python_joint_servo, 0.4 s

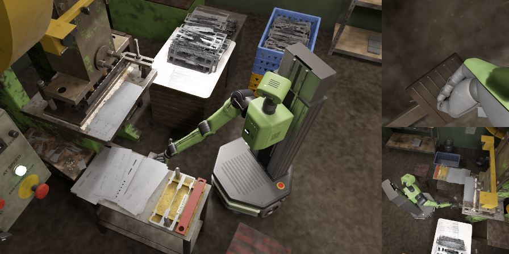R joints 21 17 29 -23 -149, 519 -435 134, 78 -51 -36, -30 19 -93, 0, tips 16 39 124, 22 50 125, 5 38 120, -12 48 121. Torso joints 245. Base. Camera 847 660 1978, -30 -53 -79, -88 48 1
arm.servo_j([0.368, 0.293, 0.500, -0.399, -2.606])
arm.gripper.move(0.000)
arm.move_thumb(0.016, 0.039, 0.124)
arm.move_index(0.022, 0.050, 0.125)
arm.move_middle(0.005, 0.038, 0.120)
arm.move_ring(-0.012, 0.048, 0.121)
torso.move(0.245)
base.move(0.000, 0.000, 0.000)

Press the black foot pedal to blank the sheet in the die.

arm.servo_j([0.399, 0.294, 0.390, -0.318, -2.610])
arm.move_thumb(0.015, 0.043, 0.122)
arm.move_index(0.021, 0.048, 0.124)
arm.move_middle(0.003, 0.050, 0.125)
arm.move_ring(-0.013, 0.051, 0.122)
torso.move(0.243)
